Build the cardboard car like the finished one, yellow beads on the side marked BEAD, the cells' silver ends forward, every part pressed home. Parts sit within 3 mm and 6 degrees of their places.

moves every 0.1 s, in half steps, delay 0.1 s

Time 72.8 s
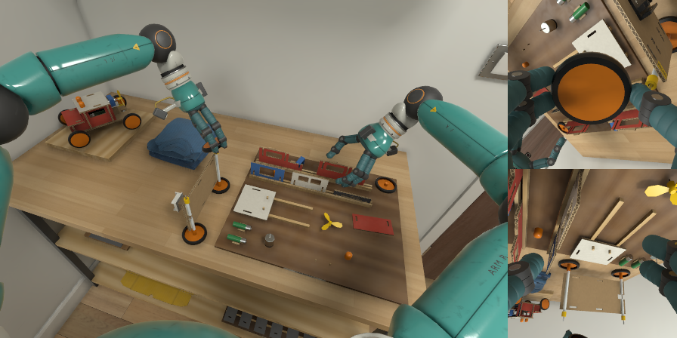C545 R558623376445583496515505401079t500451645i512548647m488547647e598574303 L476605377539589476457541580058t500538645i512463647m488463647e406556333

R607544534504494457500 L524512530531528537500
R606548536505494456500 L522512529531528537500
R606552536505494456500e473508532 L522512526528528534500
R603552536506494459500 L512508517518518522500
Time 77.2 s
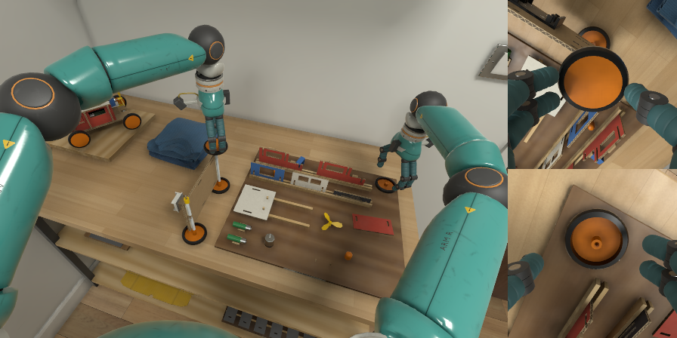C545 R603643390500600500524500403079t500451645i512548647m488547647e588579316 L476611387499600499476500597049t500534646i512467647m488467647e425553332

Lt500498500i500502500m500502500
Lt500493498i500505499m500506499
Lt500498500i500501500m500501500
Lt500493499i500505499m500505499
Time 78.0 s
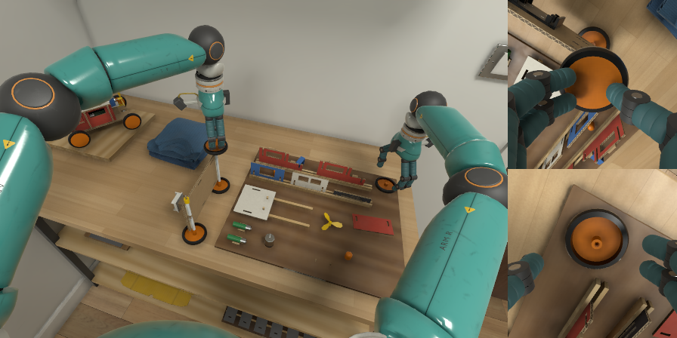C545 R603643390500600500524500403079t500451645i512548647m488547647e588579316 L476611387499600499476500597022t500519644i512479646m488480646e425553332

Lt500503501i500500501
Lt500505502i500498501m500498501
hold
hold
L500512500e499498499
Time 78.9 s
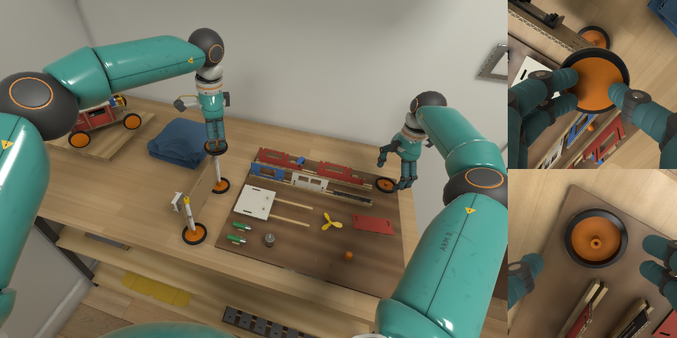C545 R603643389500600500524500403079t500451645i512548647m488547647e588579316 L476612387500600500476500597024t500522645i512481646m488481646e425553332

Li500499501m500499501
Lt500499500
L499534501t500494499i500503500m500503500
L499536501t500489496i500506498m500507498
L499540501t500487496i500508498m500509498
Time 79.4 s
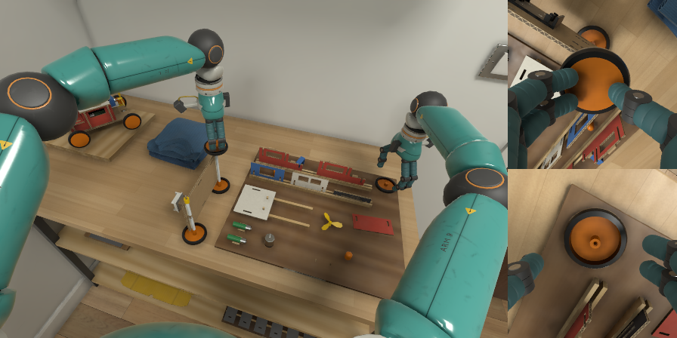C545 R603643389500600500524500403079t500451645i512548647m488547647e588579316 L476612387500600501476499597023t500522645i512481646m488481646e424553332

L499544501
L497546503t500495499m500503500
L497548503t500502502i500498502m500497502
Lt500507504i500494504m500493504
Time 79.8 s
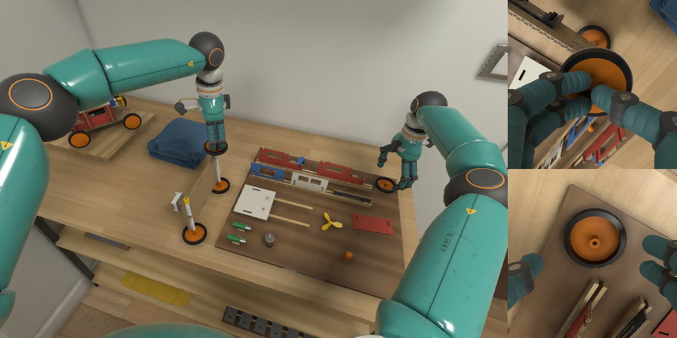C545 R603643389500600500524500403079t500451645i512548647m488547647e588579316 L476614387500600501476499597000t500507639i512492641m488493641e424554332

L496542502t500509505i500492505m500491505
L496524502t500511505i500491505m500490505
L496504502t500511506
L497478503t500511506i500490505m500489505
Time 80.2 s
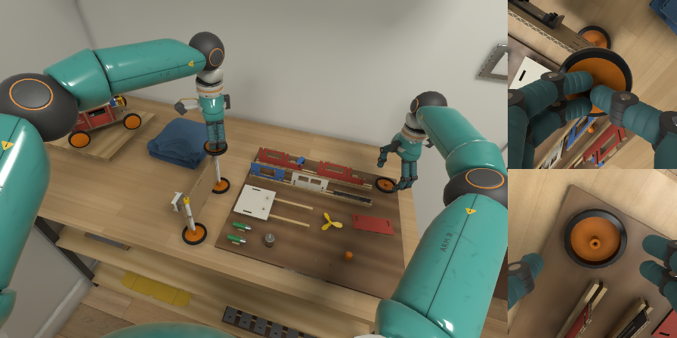C545 R603643389500600500524500403079t500451645i512548647m488547647e588579316 L476613387500600500476500597000t500508640i512491642m488492642e424554332

L499460501t500509504
L500464500t500506502i500495502m500494502
hold
hold
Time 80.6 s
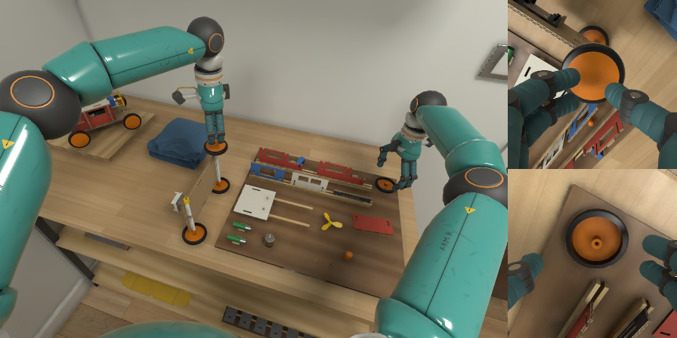C545 R603643390500600500524500403079t500451645i512548647m488547647e588579316 L475607387499600500476500597021t500520645i512482646m488481646e426552331

hold
L500500500i500499500
R500506500t500501500m500499500
R501526499t500505500i500497500m500497500
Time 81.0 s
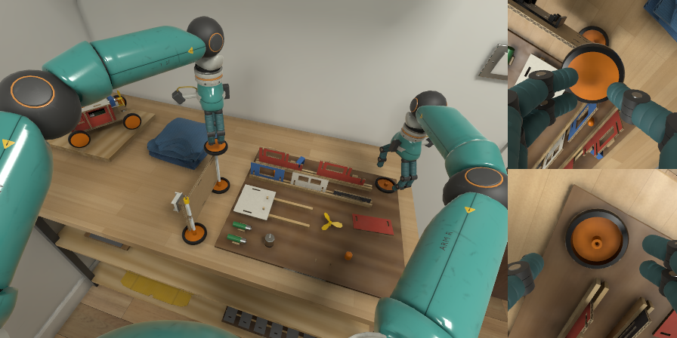C545 R603643390500600500524500403079t500451645i512548647m488547647e588579316 L475607387499600499476500597023t500521646i512480647m488480647e426552331

R501544499t500503500m500498500
R501544499t500505500i500496500m500496500
R500530500t500499500i500499500m500499500
R500514500t500499500
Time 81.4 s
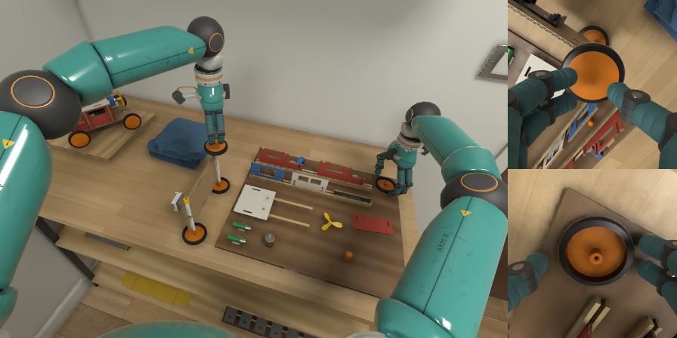C545 R603651389500600500524500403072t500456645i512545647m488544647e589582316 L476607387499600499476500597023t500521646i512480647m488480647e426552331

Rm500501500
hold
Rt500504500i500496500m500496500
Rt500507500i500494500m500494500
Rt500504500i500496500m500496500
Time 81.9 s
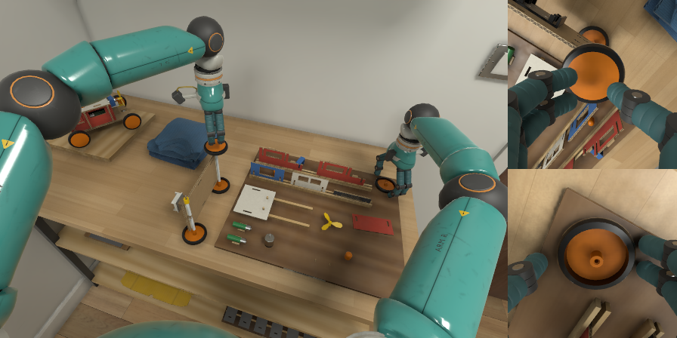C545 R603651389500600499524499403073t500455645i512544646m488544646e588583317 L475607387499600499476500597023t500521646i512480647m488480647e426552331

Rt500508499i500492500m500492500
Rt500513498i500488499m500488499
Rt500513498i500487499m500487499
Rt500512498i500487499m500487499
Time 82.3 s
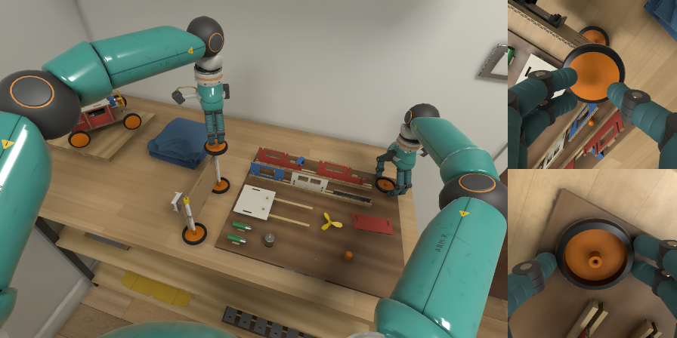C545 R603651389500600499524499403060t500463645i512540646m488539646e588583317 L475607387499600499476500597023t500521646i512480647m488480647e426552331

Rt500513498
hold
hold
R497476500500500503500 L501496493488486483500t500509500i500492500m500492500
R490446496500500506500 L501490484473474467500t500517500i500483500m500483500
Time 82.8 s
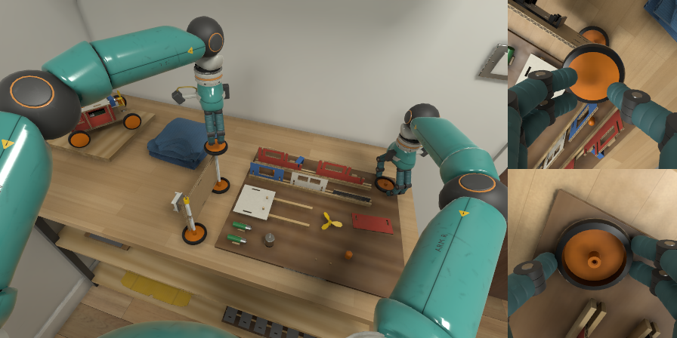C545 R603651389500600499524499403058t500463645i512538646m488538646e588583317 L476607387500600499475502597024t500521646i512480647m488480647e426552331

R468424487500502511500 L498488482469470460500t500523500i500477500m500477500
R444420478498502520500 L499488480470472461500t500519500i500480500m500480500
R423426475497504533500 L501488479470472461500
R404436474496506543500 L501490482467470462500
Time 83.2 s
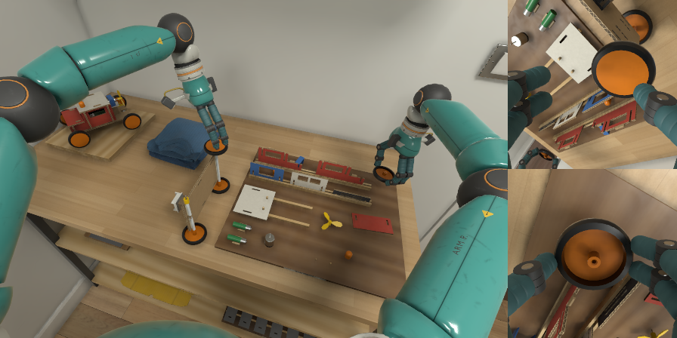C545 R594635386489599499523501403058t500463645i512538646m488537646e591576313 L476604382531593480459532585071t500545646i512456647m488456647e416556333

R393450474495506547500e516486477 L501492482467470462500
R386462479493506551500e512494484 L499492480470470461500
R382470480494506554500 L501490479470470461500
R383472479494506554500 L501492479469470460500e425524487
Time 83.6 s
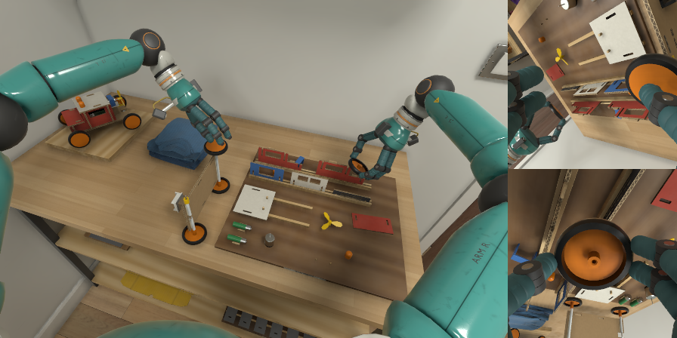C545 R570624381455589496517504402058t500463645i512538646m488537646e594573308 L477602378561574472455562564077t500548646i512453647m488453647e400561334

R383470479494506554500 L502492477469472460500e424528482
R385466477495508553500 L502492477470472461500
R385460477495508553500 L501492479470470461500
R386456476496506551500 L502492477469470460500
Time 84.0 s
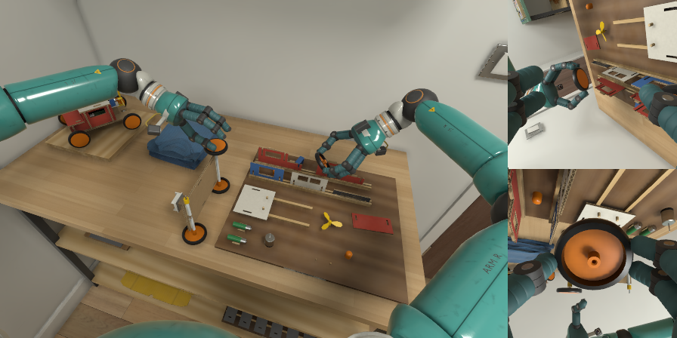C545 R544616375425566496510506401058t500463645i512538646m488537646e598576304 L478599373585546474465586538077t500548646i512453647m488453647e384567330

R387454477495506550500 L502492477469472460500
R389452476495506550500e507508493 L503492476470472461500
R389452476495506550500 L503492476469470463500
R389452476495508550500 L503492476470472464500
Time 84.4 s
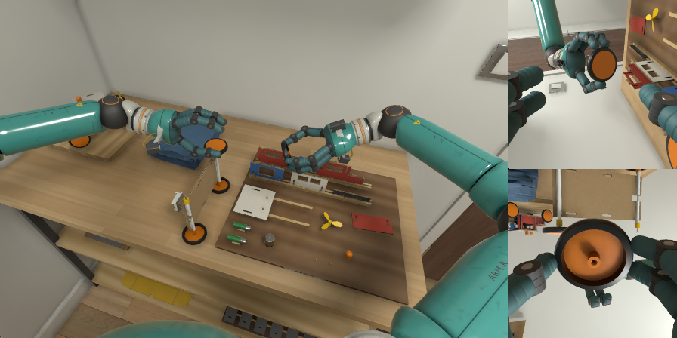C545 R519605370406535498504504400058t500463645i512538646m488537646e601578301 L479596368598515488486598511077t500548646i512453647m488453647e370577325

R386454476495508550500 L502498486482484478500
R394458478496506545500
R436474487497504527500
R480492495499502510500 L500500500501500499500
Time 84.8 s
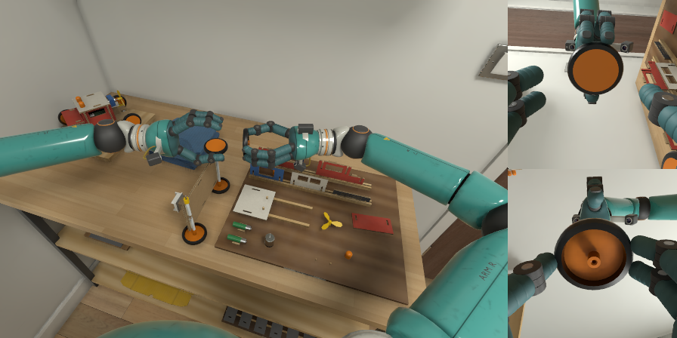C545 R496595364400502501499500400058t500463645i512538646m488537646e600584304 L480595366600501498499600499077t500548646i512453647m488453647e363584321

hold
L500500500500500500500
hold
hold
hold
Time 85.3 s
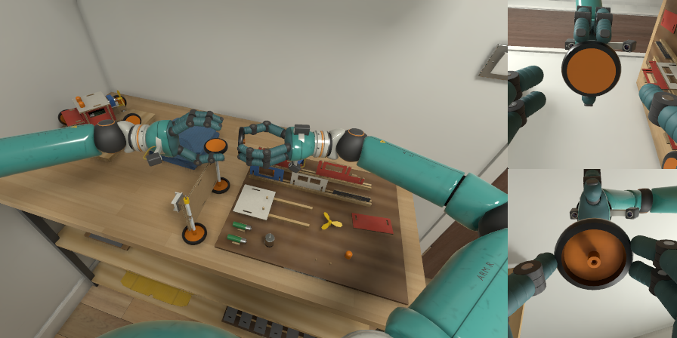C545 R495594364400500502498500400058t500463645i512538646m488537646e600586304 L480595366600500498499600500077t500548646i512453647m488453647e363585321

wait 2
L533500500t500498500i500501500m500501500
L562500500500502500500t500493500i500505500m500505500
L561500499t500498500i500502500m500501500
L541500500t500493500i500506500m500506500
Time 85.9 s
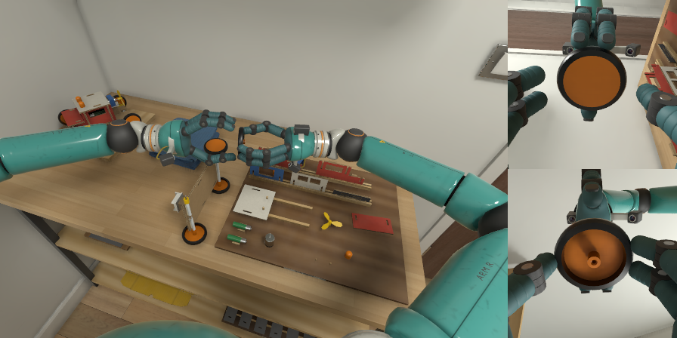C545 R495594364400500502498500400058t500463645i512538646m488537646e600586304 L488595366600500496500600500071t500544646i512456647m488455647e368585324

L518500501t500503500i500499500m500499500
hold
L500500500
Lt500495500i500505500m500504500
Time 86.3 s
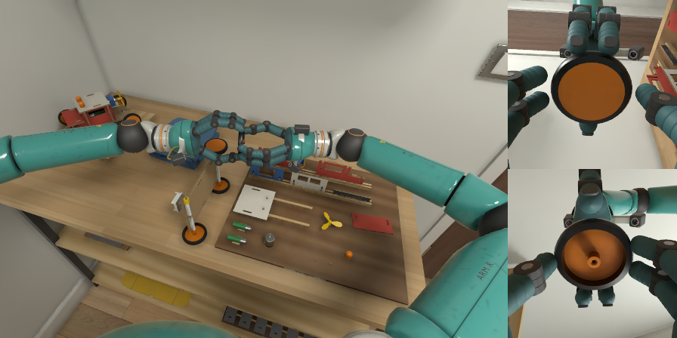C545 R495594364400500502498500400058t500463645i512538646m488537646e600586304 L492595366600500497500600500072t500545646i512456647m488456647e371586327

Lt500497500i500501500m500501500
Lt500496500i500503500m500503500
Lt500498500i500503500m500503500
Lt500495500i500505500m500505500
Li500505500m500505500
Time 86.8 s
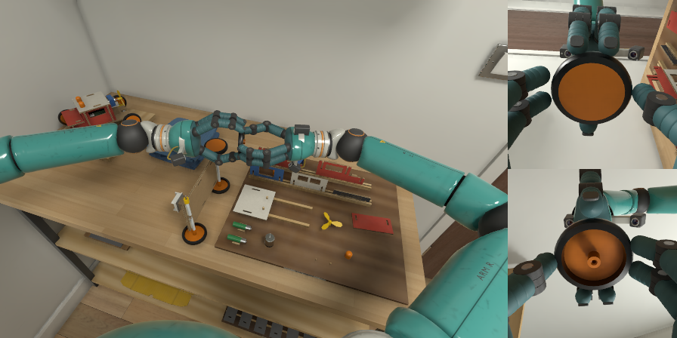C545 R495594364400500502498500400058t500463645i512538646m488537646e600586304 L492595366600500497500600500066t500541646i512459647m488458647e371586327

Lt500495500i500505500m500505500
Lt500499500i500501500m500501500
Lt500493499i500505499m500504499
Lt500488498i500509499m500508499
Lt500485497i500510498m500510498
Lt500486497
Rt500510499i500492499m500492499 Lt500485497i500512498m500511498
Rt500503500i500497500m500497500
Rt500499500i500501500m500501500
Rt500498500i500502500m500502500
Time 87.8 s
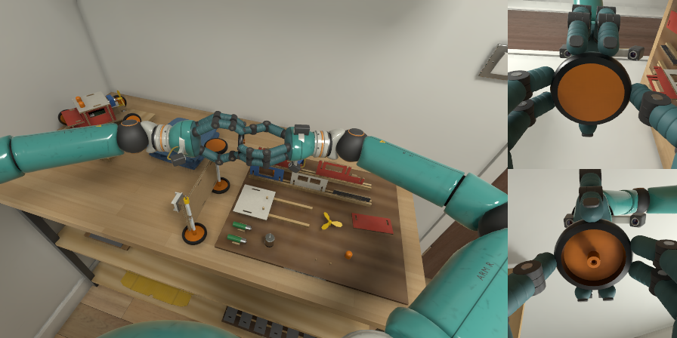C545 R495594364400500502498500400060t500461645i512539647m488538647e600586304 L492595366600500497500600500058t500538645i512463646m488463646e371586327

Rt500497500i500503500m500503500
Rt500496500i500504500m500504500
Rt500493500i500506500m500507500
Rm500505500
hold
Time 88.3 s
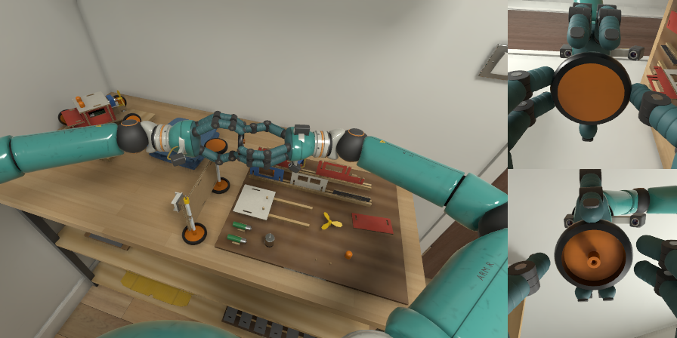C545 R495594364400500502498500400072t500455645i512544647m488544647e600586304 L492595366600500497500600500058t500538645i512463646m488463646e371586327

hold
Rm500501500
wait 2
R534500499 L483502498503504506500
R565502500501498496500t500498500i500502500m500502500 L467502494509508514500
R565510509502494483500 L470504488515514525500
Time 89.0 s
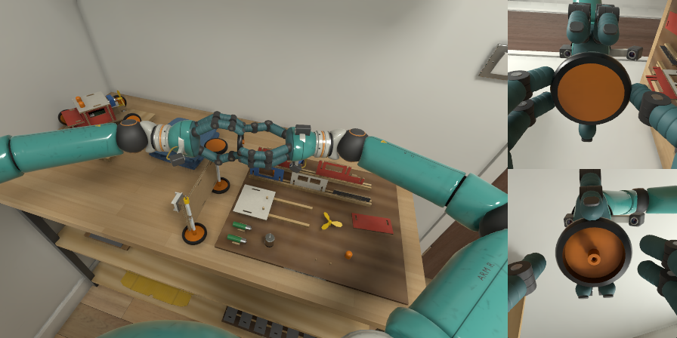C545 R498594364400500502498500400076t500453645i512546646m488546647e601586303 L490596366600502496498600500058t500538645i512463646m488463646e370585327

R549518515505490472500i500502500m500502500 L480508484520520532500
R539526523507488460500 L482510484524524539500
R535532527507486452500e473468529 L481512482527524544500
R536532528507486449500e466462537 L481510479527526547500
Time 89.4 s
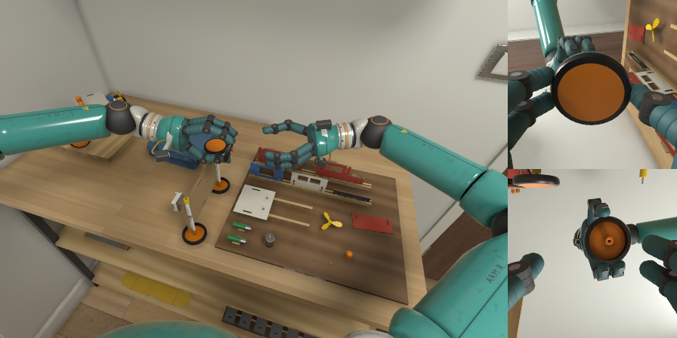C545 R510598367402519496505504400079t500451645i512547647m488548647e600582302 L485598363595525484477596516058t500538645i512463646m488463646e371572325

R535530527507486449500e466470534 L481512477527526547500
R535530527509484449500e462476538 L484510477529526546500
R535536527508484447500e458476540 L482514478527526544500
R534532528507486449500e456474536 L484510477527528544500
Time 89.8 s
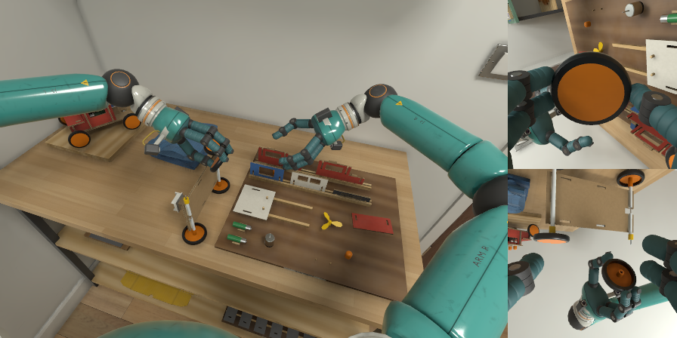C545 R518607373417555487518505402080t500451645i512548647m488548647e593575310 L480601358577560476453577542058t500538645i512463646m488463646e378559323

R531530526508488453500e459476533 L485512475527528547500
R519520515506492470500 L486514476527526547500
L485512475529526546500
L483514474529526546500e544466494
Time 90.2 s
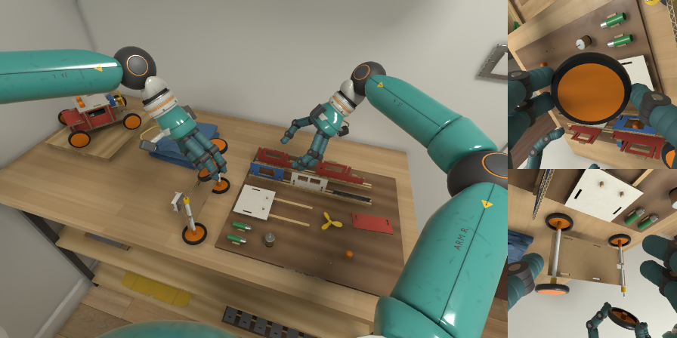C545 R525613378440578484529503404080t500451645i512548647m488548647e585571317 L476604353546586478442548566058t500538645i512463646m488463646e388547322

R500500500500500500500 L485514472527526544500e540484504
L485516475526526546500e539498511
L485514478526524543500e537504516
L492510485517516526500e523504510
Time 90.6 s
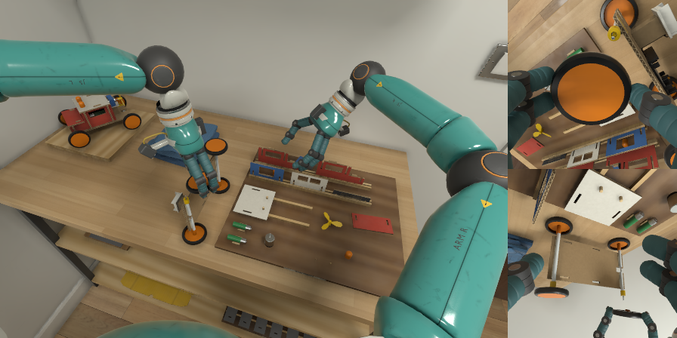C545 R525613378441579484529503404080t500451645i512548647m488548647e585571317 L472607347512599492447513584058t500538645i512463646m488463646e396542322

Le509502505
hold
hold
R500500500 L483504498
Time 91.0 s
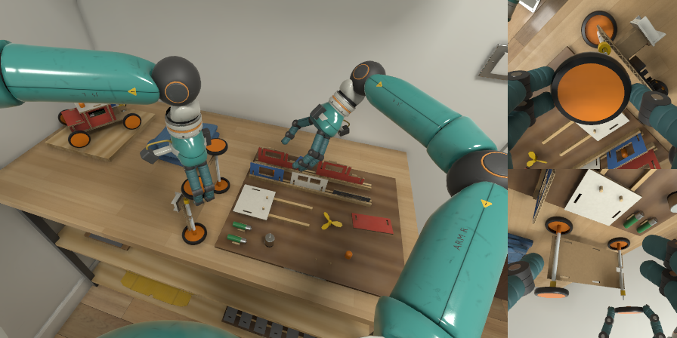C545 R525613378441579484529503404080t500451645i512548647m488548647e585571317 L470609346500600499452501588058t500538645i512463646m488463646e399543323

L467510497
L465516497501500499500
L474518498
L487518499
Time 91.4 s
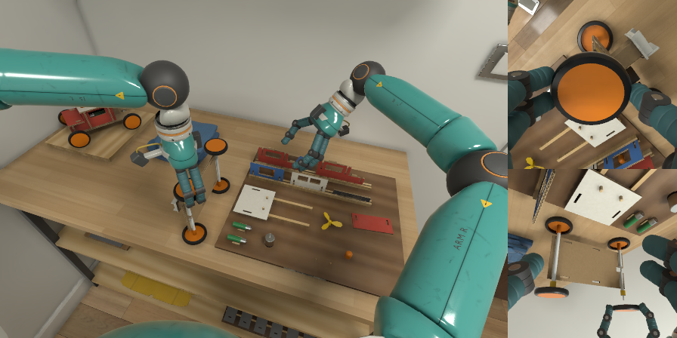C545 R525613378441579484529503404080t500451645i512548647m488548647e585571317 L465611345500600499452501588058t500538645i512463646m488463646e394544322

L497514500
L500514500
L500512500
L500508500
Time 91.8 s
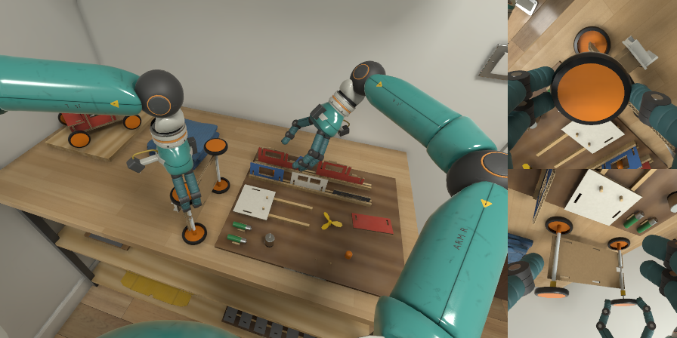C545 R525613378440579484529503404080t500451645i512548647m488548647e585571317 L463614345500600499452501588058t500538645i512463646m488463646e392545323

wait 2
Lt500489498i500509499m500508499
Lt500496500i500503500m500503500
Lt500501500i500499500m500499500
Lt500502500i500498500m500498500
Lt500503500i500497500m500497500
Lt500504500i500496500m500496500
Lt500504500
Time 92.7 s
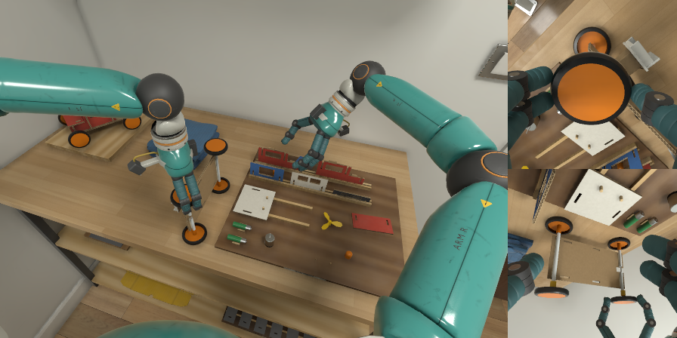C545 R525613378440579484529503404080t500451645i512548647m488548647e585571317 L463615345500600499452501588064t500541646i512460647m488460647e392546323

hold
L500496500
L500480500
L501468499
L501476499
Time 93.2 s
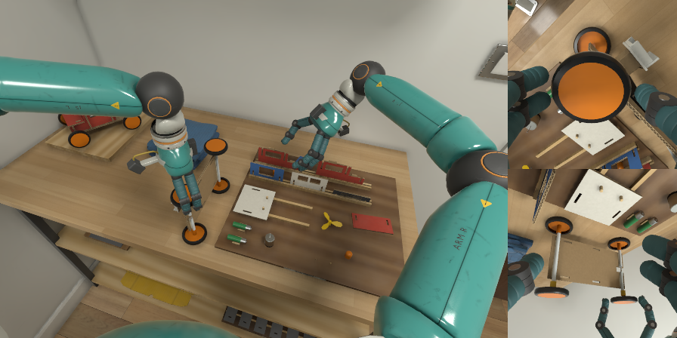C545 R525613378441579484529503404080t500451645i512548647m488548647e585571317 L463613345500600499452501588069t500544646i512457647m488457646e392545323

hold
hold
L500500500t500496500i500504500m500504500
Lt500488500i500512500m500512500
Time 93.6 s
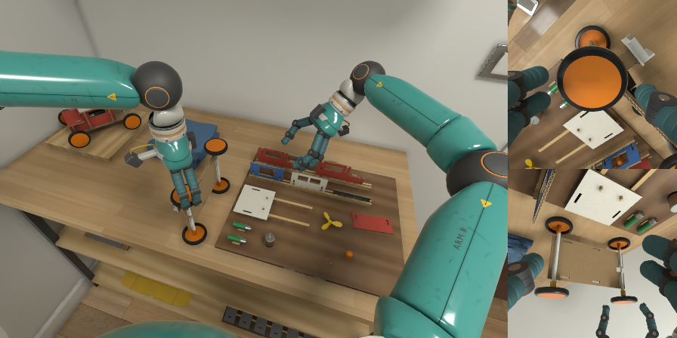C545 R525613378441579484529503404080t500451645i512548647m488548647e585571317 L463610345500600499452501588069t500544646i512457647m488457646e392544322

Lt500488500i500512500m500512500
Lt500488500i500512500m500512500
Lt500488500i500512500m500512500
Lt500497500i500501500m500501500
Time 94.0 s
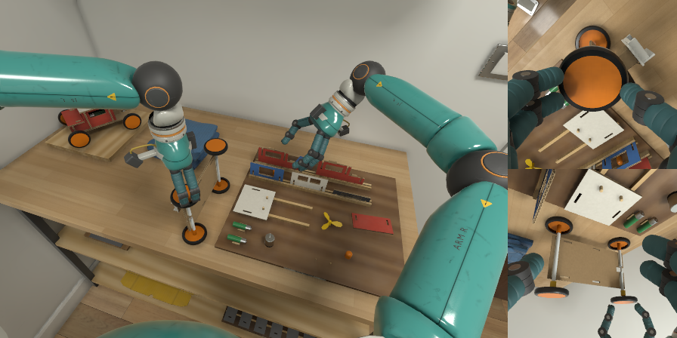C545 R525613378441579484529503404080t500451645i512548647m488548647e585571317 L463610345500600499452501588042t500530646i512471647m488471647e392544322

Lt500495499i500504499m500504499
Lt500496500i500504500m500504500
Lt500495500
Li500504500m500504500
Lt500496499
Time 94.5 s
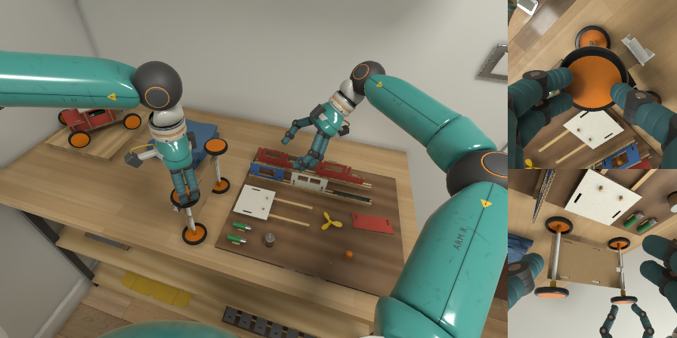C545 R525613378441579484529503404080t500451645i512548647m488548647e585571317 L463610345500600499452501588028t500523645i512477647m488477646e392544322

Lt500491497i500506498m500506498
Lt500498500i500502500m500501500
Lt500503501i500500501
hold
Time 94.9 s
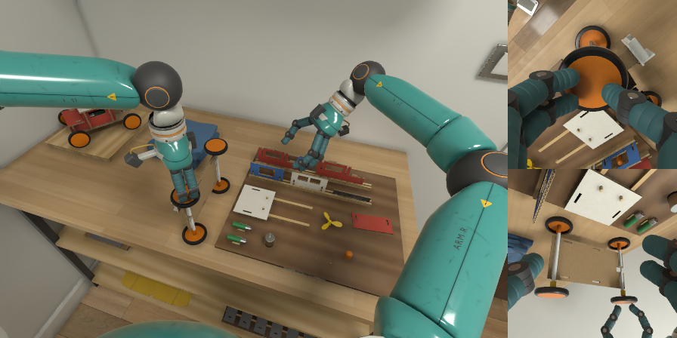C545 R525613378440579484529503404080t500451645i512548647m488548647e585571317 L463610345500600499452501588019t500517644i512481646m488481646e392544322

hold
L500512500
L500524500
L500530500
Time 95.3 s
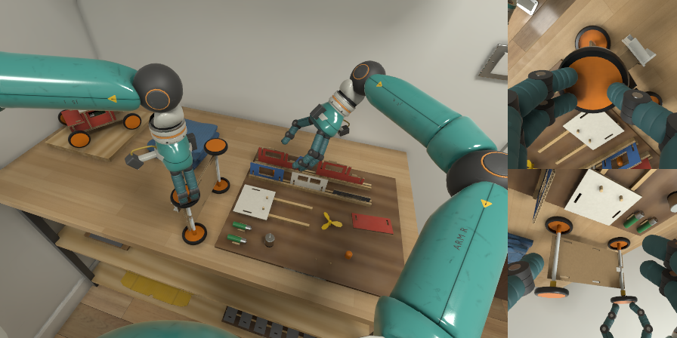C545 R525613378441579484529503404080t500451645i512548647m488548647e585571317 L464611345501600500452501588024t500521645i512480646m488480646e392544322

L497538500499500501500
L497548500
L497554500t500495499i500503500m500503500
L500502506500500500500t500489497i500507499m500507499
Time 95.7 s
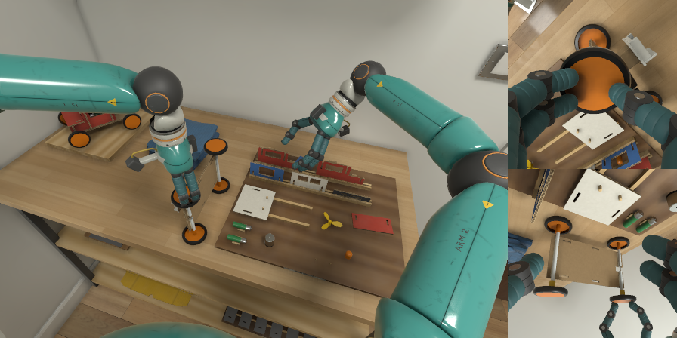C545 R525613378441579485529503404080t500451645i512548647m488548647e585571317 L464612345501600501452499588024t500522644i512481645m488481645e392545322

L500502506t500486497i500508499m500508499
Lt500490497
Lt500495499i500504499m500504499
hold
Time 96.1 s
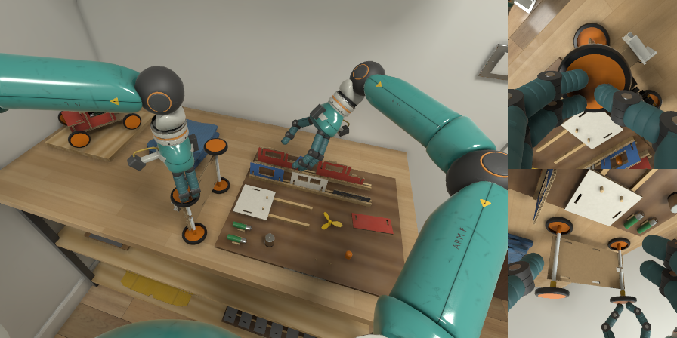C545 R525613378440579484529503404080t500451645i512548647m488548647e585571317 L464612345501600501452500588004t500510641i512489644m488489644e392545323

Lt500511504i500491503m500491503
Lt500512504i500488504m500488504
Lt500510503i500487504m500487503
L499498499t500507502i500489503m500489502
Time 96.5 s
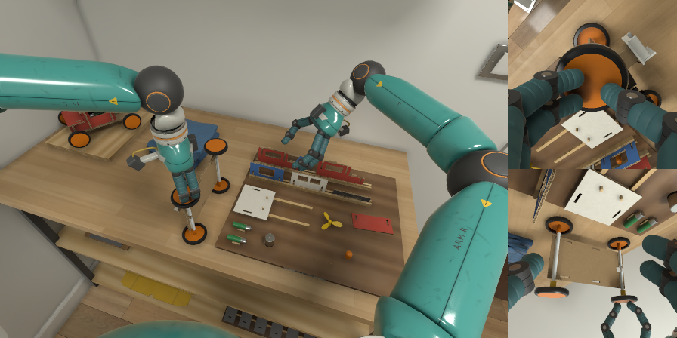C545 R525613378440579484529503404080t500451645i512548647m488548647e585571317 L464612345501600501452500588016t500517644i512484645m488483646e392545323

L497480497499500501500t500506502i500491503m500492502
L497466497496500502500i500493501
L499472499t500501500i500501500m500503500
Lt500499500i500504499m500505499
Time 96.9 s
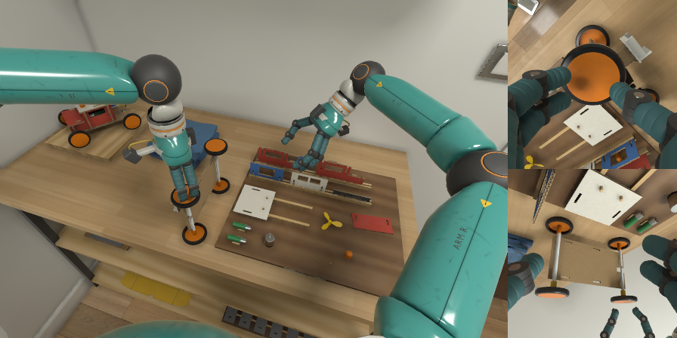C545 R525613378440579484529503404080t500451645i512548647m488548647e585571317 L464607345500600499452501588031t500523646i512475648m488475648e392544322

Lt500498499i500505499
hold
L500504500
L500524500
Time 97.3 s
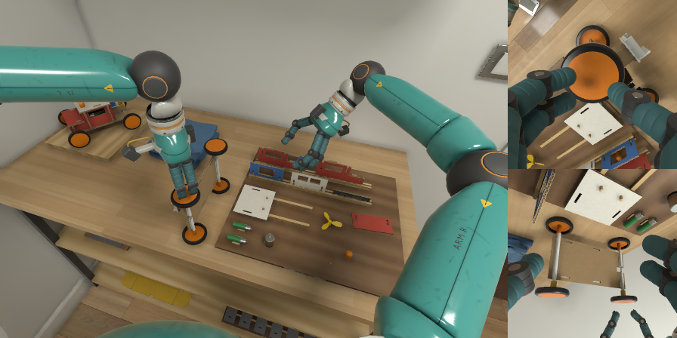C545 R525613378440579484529503404080t500451645i512548647m488548647e585571317 L463607345500600499452501588025t500521645i512479647m488479647e392544322

L499540501
L499538501
L500528500
L497534500
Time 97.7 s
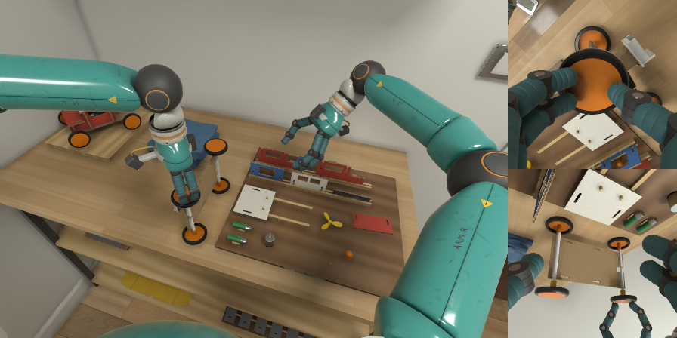C545 R525613378441579484529503404080t500451645i512548647m488548647e585571317 L463612345501600500452501588024t500521645i512480646m488480646e392545323

L497544500
L497554503t500499501
L499502504500500500500
L499502504
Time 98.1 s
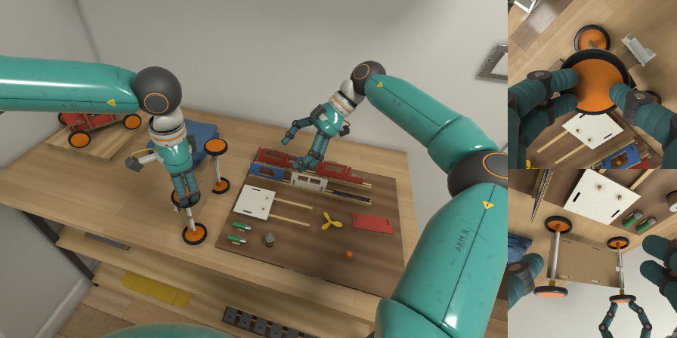C545 R525613378441579485529503404080t500451645i512548647m488548647e585571317 L463612345501600501452500588024t500522645i512481645m488480646e392546323

Lt500499501
hold
hold
L500504500
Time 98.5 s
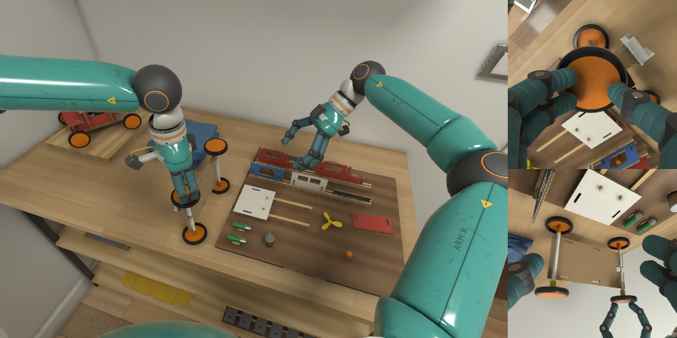C545 R525613378440579484529503404080t500451645i512548647m488548647e585571317 L464611345501600501452500588024t500521646i512480646m488480647e391546323

L500502500
L500500500
L500498500
L500482500497500500500
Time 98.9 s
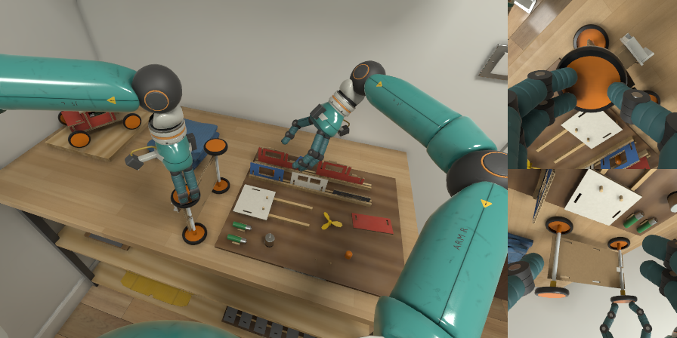C545 R525613378440579484529503404080t500451645i512548647m488548647e585571317 L464611345501600501452500588024t500521646i512480647m488480647e391546323

L499466499t500500499
L499470499499502501500
hold
hold
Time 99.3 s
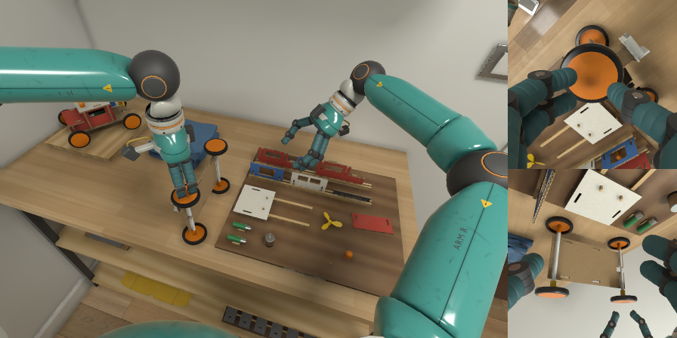C545 R525613378440579484529503404080t500451645i512548647m488548647e585571317 L463606345500600499453501588024t500521645i512480647m488480647e392544322

hold
R500492467501508482500 L492492503514514488500t500508501i500492500m500492500
R499480436504516463500 L482486508529530478500t500511501i500489500m500489500
R498472422505520456500 L475482507533538473500m500491500
